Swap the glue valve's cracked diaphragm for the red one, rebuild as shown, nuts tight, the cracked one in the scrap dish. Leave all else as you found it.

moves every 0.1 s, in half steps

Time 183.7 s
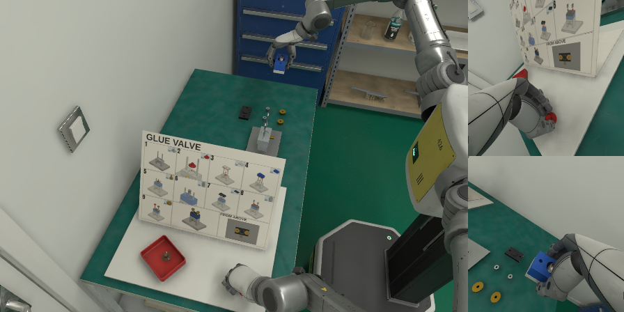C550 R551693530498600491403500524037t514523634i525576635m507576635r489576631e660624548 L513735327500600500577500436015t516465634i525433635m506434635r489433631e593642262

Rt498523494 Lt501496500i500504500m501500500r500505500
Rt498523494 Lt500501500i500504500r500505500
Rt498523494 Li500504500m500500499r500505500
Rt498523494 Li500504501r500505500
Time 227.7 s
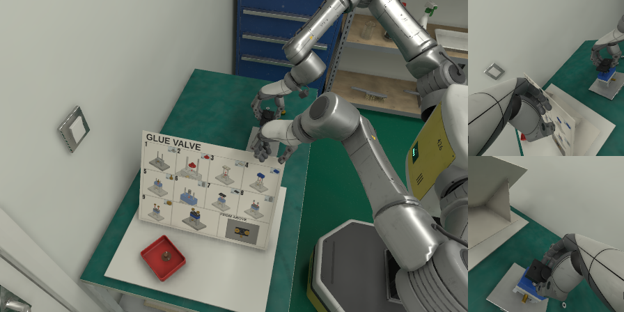C550 R535701464496599491403498522037t514523634i525576635m507576635r488576631e612612524 L531662387500600500586500448024t515470634i525429635m506429635r489428631e577612287

R502504500t499518496
R502500500t499518496
R502500500t499518496
Rt499518496
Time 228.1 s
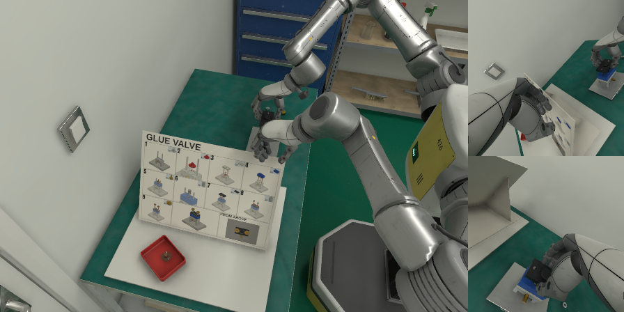C550 R535702464496599491403498522037t514523634i525576635m507576635r488576631e612613524 L531662387500600500586500448024t515470634i525429635m506429635r489428631e577612287

Rt499518496
Rt499518496
R504500499t499518496
R504500501t499518496
R502500502t499518496
Rt499518496
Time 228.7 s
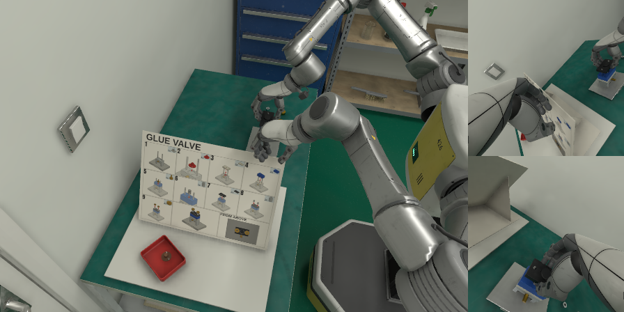C550 R535702464496599491403498522037t514523634i525576635m507577635r488576631e612613524 L531662387500600500586500448024t515470634i525429635m506429635r489428631e577612287

Rt499518496
R502502500t499518496
R502506500t498518496
R502510500t498518496
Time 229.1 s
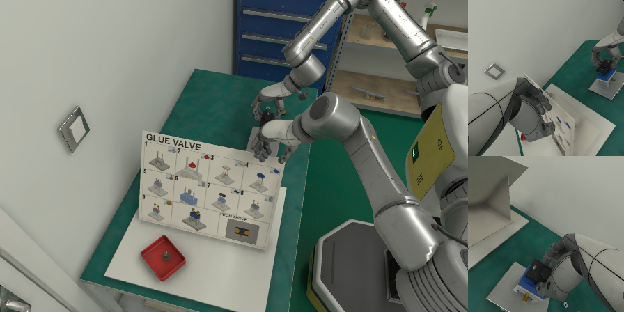C550 R535703464496599491403498522037t514523634i525576635m507577635r488576631e611613524 L531662387500600500586500448024t515470634i525429635m506429635r489428631e577612287

R502510500t498518496
R502510500t498518496
R504510499t498518496e493498493
R504510499t498518496e490502492
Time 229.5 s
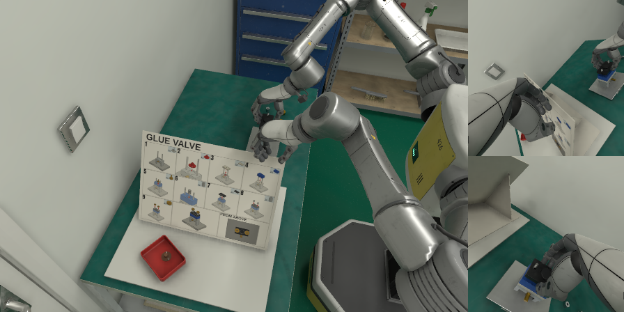C550 R535706464496599491403498522037t514523634i525576635m507577635r488576631e610614523 L531662387500600500586500448024t515470634i525429635m506429635r489428631e577612287

R502510500t498518496
R502510500t498518496r501496499
R502510502t498518496
R502508502t498518496
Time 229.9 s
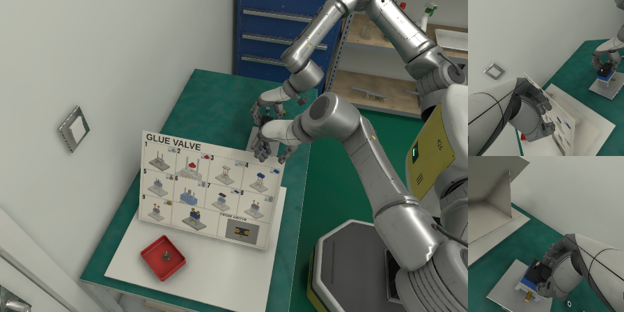C550 R535708464496599491403498522037t514523634i525576635m507576635r489576631e609615523 L531662387500600500586500448024t515470634i525429635m506429635r489428631e577612287

R502506500t498518496
R502502500t498518496
R504500499t498518496
R504500499t498518496
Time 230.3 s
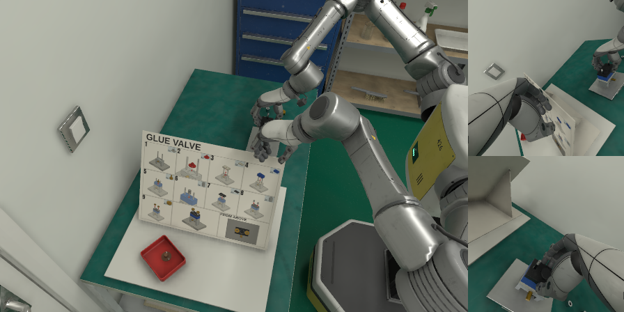C550 R535709464496599491403498522037t514523634i525576635m507577635r489576631e609616523 L531662387500600500586500448024t515470634i525429635m506429635r489428631e577612287

Rt498518496
Rt498518496
Rt498518496
Rt498518496
Rt498518496
Rt498518496
Rt499509499i500495499m500498500r500498500
Rt500499500i500499500m500499500r500499500
Ri500501500m500501500r500501500
hold
Rt500499500i500501500m500501500r500501500
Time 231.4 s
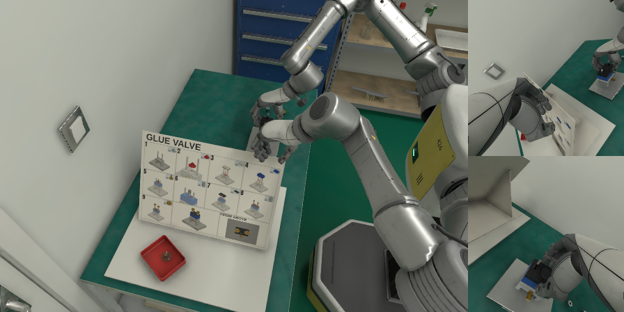C550 R535709464496599491403498522040t514521634i525578636m507578635r489577632e609616523 L531662387500600500586500448024t515470634i525429635m506429635r489428631e577612287

Ri500501500m500502500r500501500
R502494502t499495500i500504500m500505500r500505500
R502488502t499496500i500504500m500504500
R502474500t500498500r500504500
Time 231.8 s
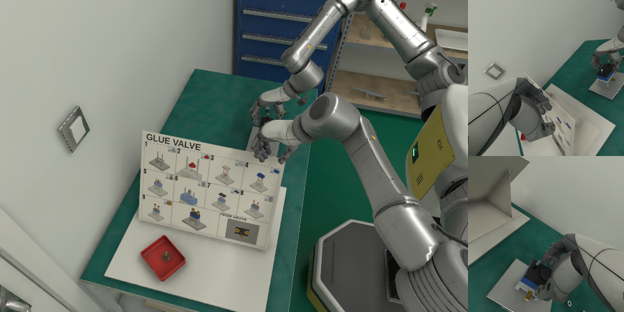C550 R535708464496599491403498522049t513517634i525582636m507582635r489582632e609615523 L531662387500600500586500448024t515470634i525429635m506429635r489428631e578612287

R502458500r500502500
R502446500t500501500i500501500
R502442500
R502450500t500501500
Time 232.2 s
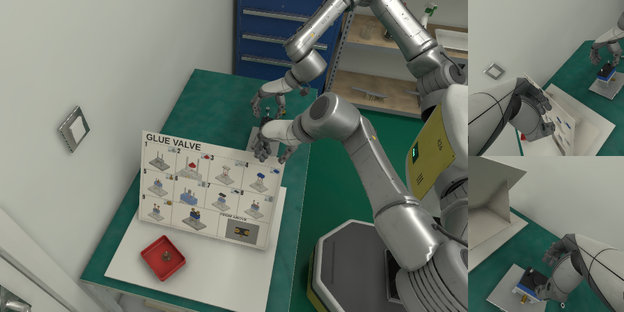C550 R535697464496599491403498523048t513518634i525583636m507582635r489583632e613611524 L531662387500600500586500448024t515470634i525429635m506429635r489428631e577612287

R502466500
R502482500
R502492500
hold
